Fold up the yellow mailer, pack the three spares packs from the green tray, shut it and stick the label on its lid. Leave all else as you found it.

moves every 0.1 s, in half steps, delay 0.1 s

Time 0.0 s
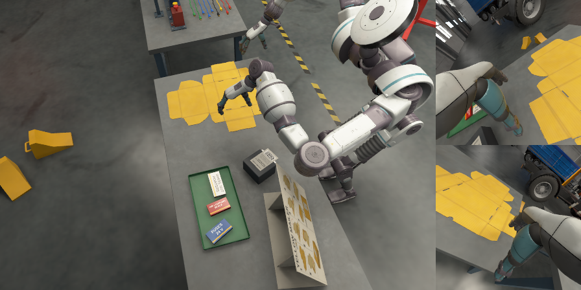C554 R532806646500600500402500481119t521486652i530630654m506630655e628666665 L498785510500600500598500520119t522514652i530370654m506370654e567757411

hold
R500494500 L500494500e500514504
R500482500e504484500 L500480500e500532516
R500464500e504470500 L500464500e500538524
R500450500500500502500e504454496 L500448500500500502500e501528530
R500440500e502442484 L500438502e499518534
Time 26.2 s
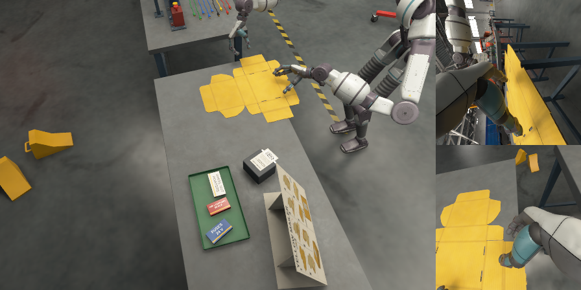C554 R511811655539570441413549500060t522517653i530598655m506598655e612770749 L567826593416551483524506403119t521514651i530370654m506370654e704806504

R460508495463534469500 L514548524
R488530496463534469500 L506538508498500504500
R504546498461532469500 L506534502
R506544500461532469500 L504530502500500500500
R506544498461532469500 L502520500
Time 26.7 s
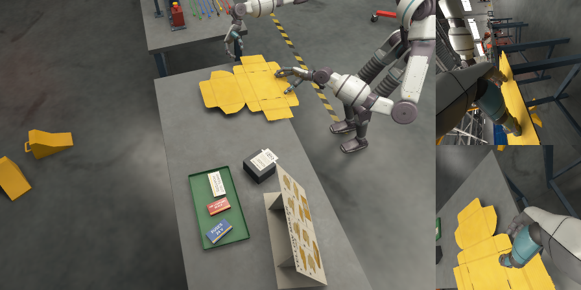C554 R504814652532534412429571502060t522517653i530598655m506598655e612779742 L570836598413546482523505403119t520514651i529370653m506370654e711815513

R506540496465532471500 Lt502500501
R506528496476520482500 Lt503500500
R502510500 L500502500
R500500500498502500500
Lt503500501i501500500
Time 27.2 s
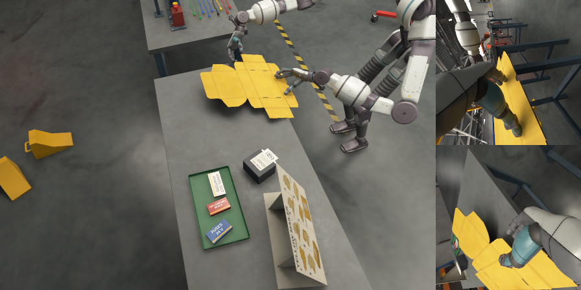C554 R504819651520511403442581497060t522517653i530598655m506598655e620789741 L570837598413547482523505403119t520514651i530370653m506370654e711816514

hold
Lt504500501
hold
hold
R500498498
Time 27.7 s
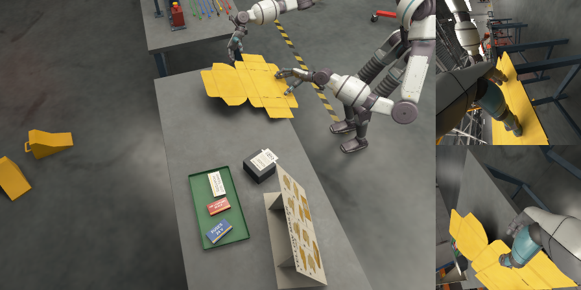C554 R505820651519511402442581497060t522517653i530598655m506598655e620789742 L570838598413547482523505403119t521514652i530370653m506370654e711816514

hold
hold
Li499500500
hold
R502500490504500500500
R507502472508500500500
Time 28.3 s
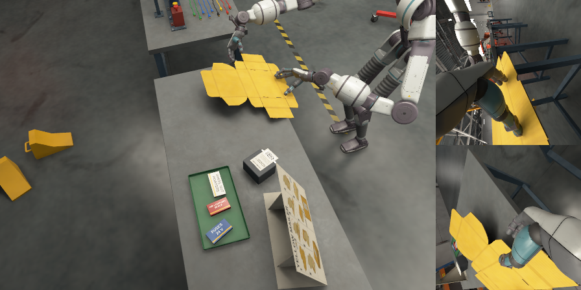C554 R505819651519511402442581497060t522517653i530598655m506598655e620789742 L570838598414547482523505403119t521514652i530370653m506370654e711816514

R511502452510500502500e492494498
R513504440e492500490
R515504434500500500500e494508482
R517506428496500498500
R519506424494500498500
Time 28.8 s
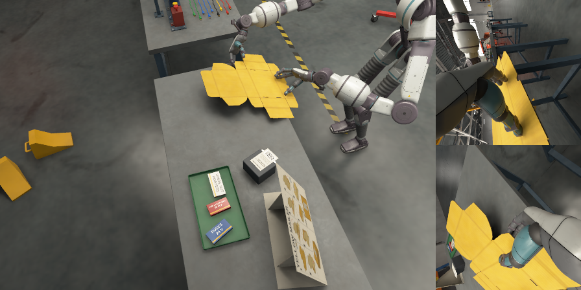C554 R508820638519515403441581501060t522517653i530598655m506598655e618789740 L570838598414547482523505403119t522514652i529370653m506370654e711816514

R517504424492500498500
R515506442 L498492498
R509506468 L494478498500500502500
L486464496
L480462496t500499500
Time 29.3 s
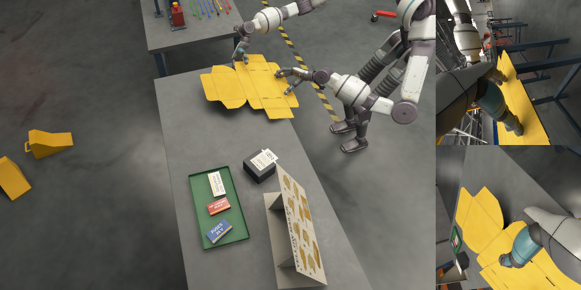C554 R511821624519512403442581498060t522517653i530598655m506597655e618793733 L569835597413546481523504403119t524514652i529370653m506370654e710815513

Rm499501499 L464464491502500502500t498500500
Rm499502499 L446470487
L432476485t498501500e442484497
L426486483e440482499
L430496485
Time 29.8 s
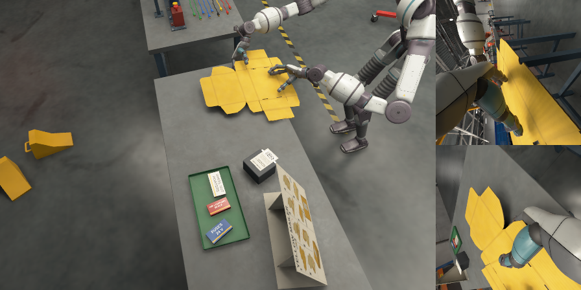C554 R511820624519512403442581498060t522517653i530598655m506597654e618793733 L557827595413545482523505403119t522514652i529370653m506370654e700812511

L436502485
Rm499503501 L454514489
L474526491
Rm499503501 L490536498i501500500
L496540498
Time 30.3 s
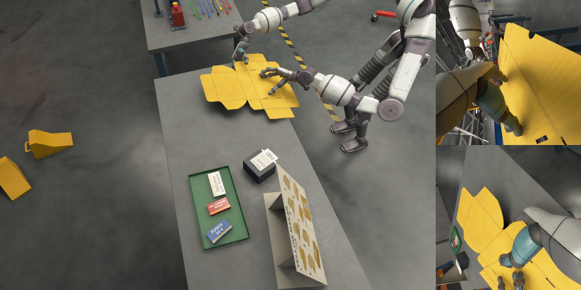C554 R511820624519512403442581498061t522517653i530599655m506598655e618793733 L545830592413545482523506403119t521514652i529370653m506370654e690809512

L496534498
Ri500495500 L496528498t505499501
Rm498502499 Lt508499501i504501501
Ri500492500 Lt510499501
Lt512499501i505501501
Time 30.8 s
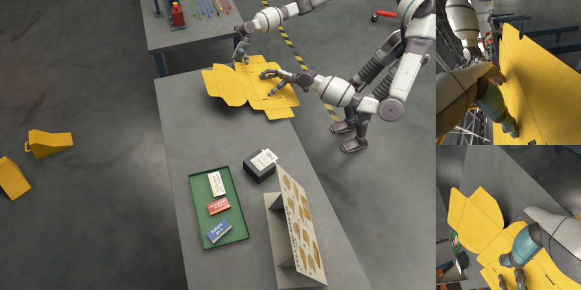C554 R511821624520512403441581498063t522517653i529603655m506599655e618793733 L546832592412544481524506403119t514514651i526370653m506370654e691810513

Ri501491499 L494524498t513499502i506501501
Ri501491499 L494528496t515498502
Ri501490499 L496532496t516498502i507501501
Lt517498502
Ri501490499 L496528498t518498501i508501501
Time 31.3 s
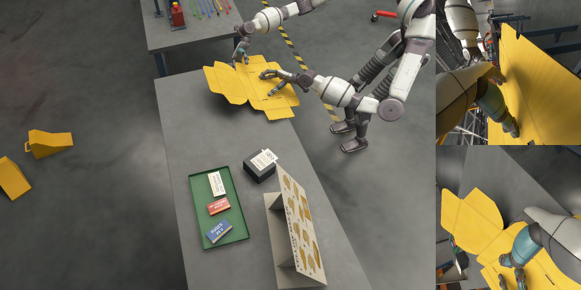C554 R511820624520512403441581498062t522517653i530600654m506599655e618793733 L545833592412544481523506403119t515514651i526370653m506370654e691810513

Lt519498501i509502501
Rm498501499 Lt520498501i509502501
Ri501491500 L496528498500502496500t520497501i510502501
Lt521497501
Ri500493500 Li510503501
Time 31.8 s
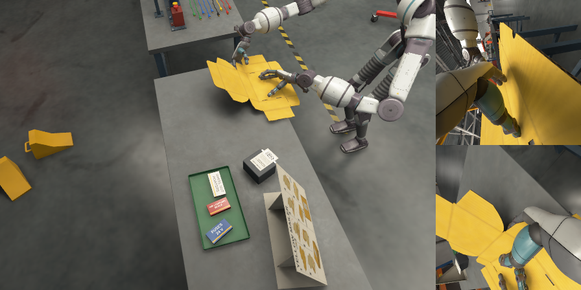C554 R511820624520512403441581498060t522517653i530597654m506599654e618793733 L545833592412544482523505403119t519515651i529369653m506370654e691810513

Lt520496501
Rm498500500 Lt521496501
Ri500497500 Lt521495501i507505502
Ri500498500 Li506506502
Ri500499499m498499499 Lt519495500i505505502
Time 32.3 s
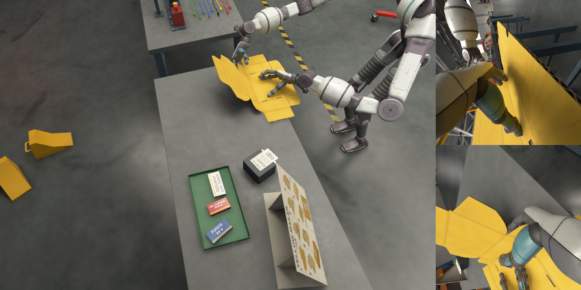C554 R511820624520512403441581498059t522517653i530595655m505600655e618793733 L545833592412544482522505403119t522514651i532369653m506370654e690809512

Rm499499499 Lt518496500
Ri500499500m499498499 Lt516496500i505506501
Ri499500500 Lt512495501i504506501
Li504506502
Lt508495501i503511504
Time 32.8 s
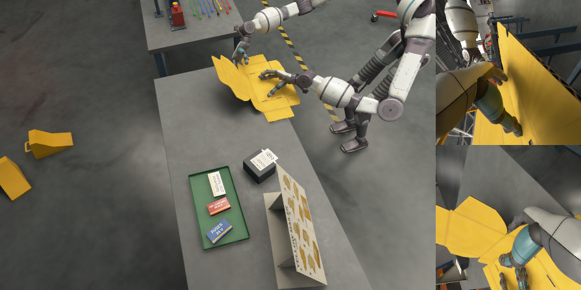C554 R511820624520512403441581498060t522517653i530596654m505600655e618793733 L545833592412544483522505402119t521514651i531369653m506370654e690809512

Ri500501500m499497499 Lt509495501i503514504
Rm500497499 Lt505495501i504512503
Lt505494502i504512503
Rm500496499 Lt507494502i504513503
Ri500501500 Lt506494501
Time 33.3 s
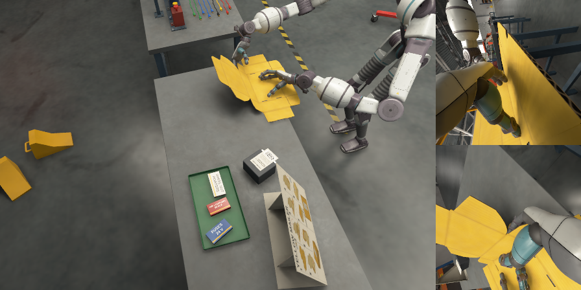C554 R511820624520512403441581498061t522517653i529597654m506600655e618793733 L545834592412544483522507403119t518514650i530372654m506370654e690809512

Lt502494501i504514504
Lt508495502i504515504
Rm500495498 Li505515504
hold
hold
Li505514503
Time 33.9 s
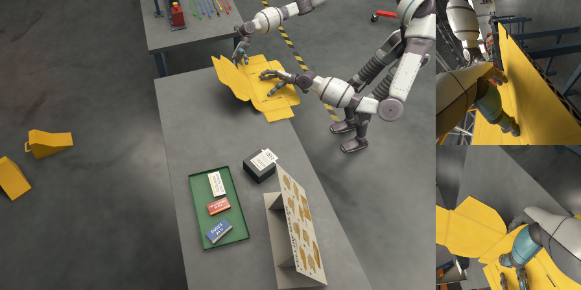C554 R511820624519512403441581498061t522517653i530598654m506599655e618793733 L545834593412544483522507403119t517513651i529374655m506370654e690809512

hold
Rm499495498
Rm499494498 Li505514503
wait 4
Li506514503
Rm500494498
Rm500493498
hold
hold
hold
R506498500498498520500
R514492500497496544500
R520486502499496556500
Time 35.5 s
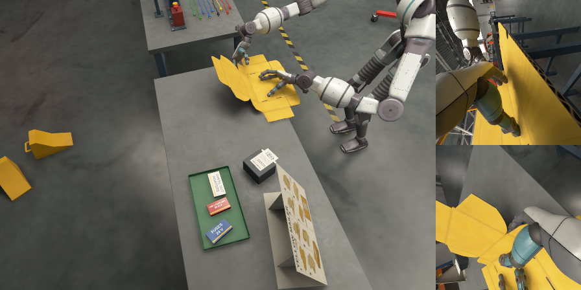C554 R512821624519514403434575498061t522517653i530598654m506599654e619794734 L545834593412544484522507403119t518513651i530375655m506370654e691810513

R524482502501496558500e543520535
R530482503507496558500
R538486503511494556500i501498500m501492499
R548488505513496554500
R556490505513496550500
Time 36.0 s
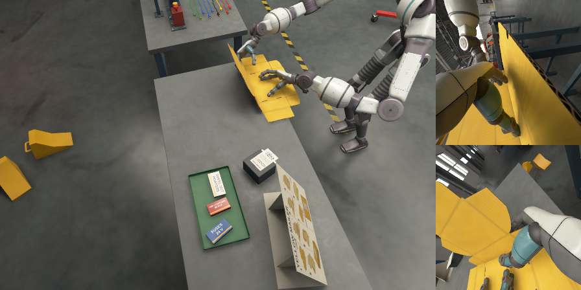C554 R520818624514529405406535496061t522517653i530599654m505599654e630799743 L545834593412544484522507403119t518514651i530375655m506370654e691809512

R562492507509500544500
R562498507505502536500
R558510509501504530500
R550520507499504526500i499500500
R534526505500502516500
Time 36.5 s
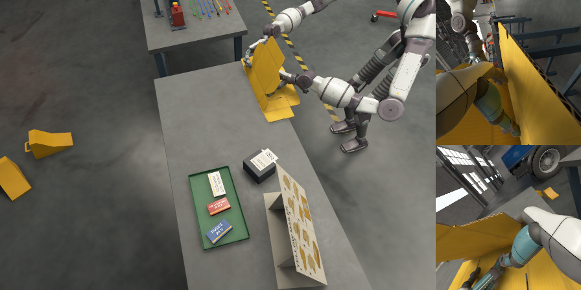C554 R536819626500538407400499499059t522517653i530598654m506597654e647804753 L545834593412544484522507403119t518513651i530375655m506370654e690809512

R518526502
R508524502 L498522494
R506526502t499500500m500496499
R504524500
R502520500
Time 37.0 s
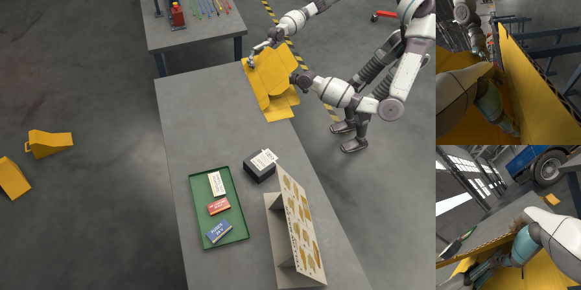C554 R539822627498537407400494499059t521517653i529598654m508597654e650805754 L545834593412544484522507403119t518513651i530375655m506370654e690809513

Rm498496500
hold
Rm497496500
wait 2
Rm496496500
hold
Rm496496500
Rt501500500m496496500
hold
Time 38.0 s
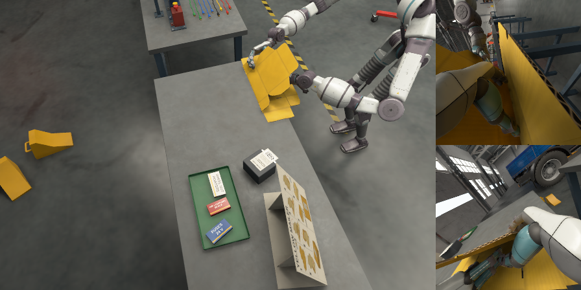C554 R539822627498537407400494499060t521517653i529598654m506598654e650805754 L545834593412544483522507403119t518513651i530375655m506370654e691809513

Rm496496500
hold
Rt500501500
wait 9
Li505514503
Rt499500500
hold
hold
hold
hold
Rm497495499
Rt501499500
hold
hold
hold
hold
Rm498496499
hold
Rt500500501m498496500
Rm498495500
Rt500501500
hold
hold
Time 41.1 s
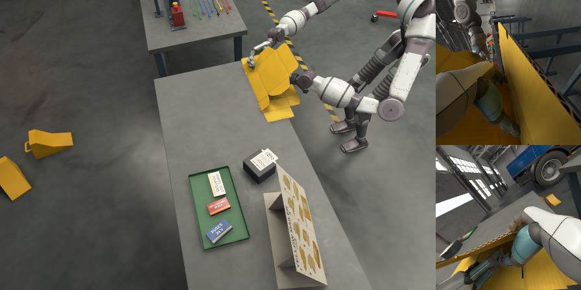C554 R539822627498537407400494499060t522518654i529598654m506598654e650805754 L545834593412544483522507403119t518513651i530375655m506370654e690809513

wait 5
Rm497495500
hold
hold
hold
Rm497496500
hold
hold
hold
hold
Rt499500499
hold
Rt499499500
Rt500499500m497496499
hold
hold
hold
hold
Rt501500501m498496500
hold
Rt501501501
hold
hold
hold
hold
Rt500500499
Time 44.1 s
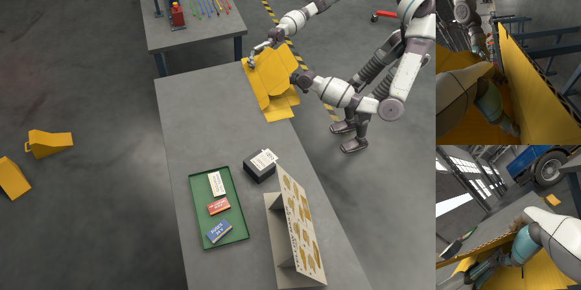C554 R539822627498537407400494499060t522518653i529598654m506598654e650805754 L545834593412544483522507403119t518513651i530375655m506370654e690809513

hold
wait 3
R486502498502498490500e482490500
R472486493502498484500e466482497
R456478491500498480500
R448480491498496476500
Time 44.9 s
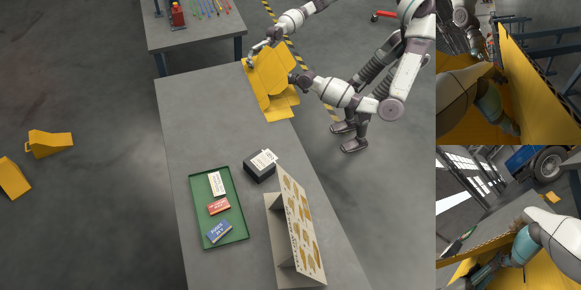C554 R535819626502537407400501498058t522518653i529598654m504595654e645803754 L545834593412544483522507403119t518513651i530375655m506370654e691810513

R442488491499496470500
R436496491497496466500m500501500
R434508489495498464500m500502500
R436512489493500466500m501503500
R458512493496502478500m502502500
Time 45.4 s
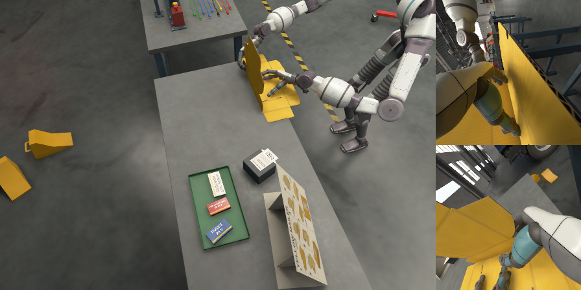C554 R520818624514530406404529495059t522518653i529598654m504597654e630798745 L545834593412544483522507403119t518513651i530375655m506370654e691810513

R480506498
Rm501501500
R498504500500502500500 Li504514503
hold
hold
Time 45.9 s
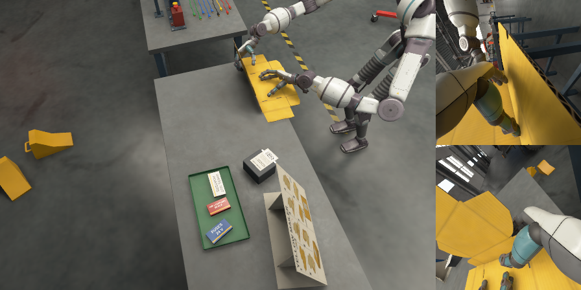C554 R518818624514529405406533496060t522518653i529598654m506598654e629798743 L545834593412544483522507403119t518514651i530376655m506370654e690810513

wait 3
Li505513503
hold
hold
Li505513503
hold
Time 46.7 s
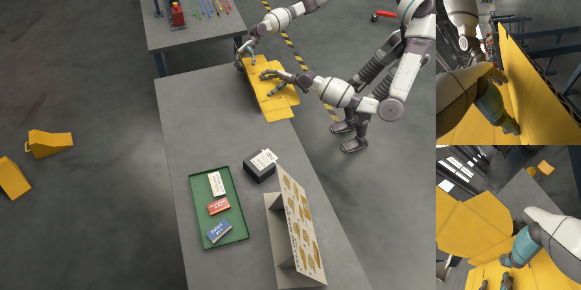C554 R518818623514529405405532496060t522518653i529598654m506598654e629798743 L545834592412544483522507403119t518512651i530375655m506370654e691810513

hold
Lt508497501
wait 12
Li506513503
hold
hold
hold
hold
hold
hold
hold
hold
hold
R518500502504498508500
R538496505506498518500
R552494507507500528500
R554496507507502532500e543504543
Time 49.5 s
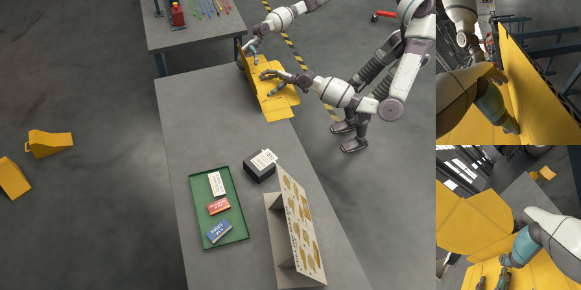C554 R525817624511534406402522496061t522518653i529598654m506600655e634798748 L545834592412544483522507403118t518511651i530375655m506370654e691810513

R554502507505502532500m500498500
R552510505503502528500m500497500
R544518505500502522500
R536522505498502518500m500496499
R522524504m500496499
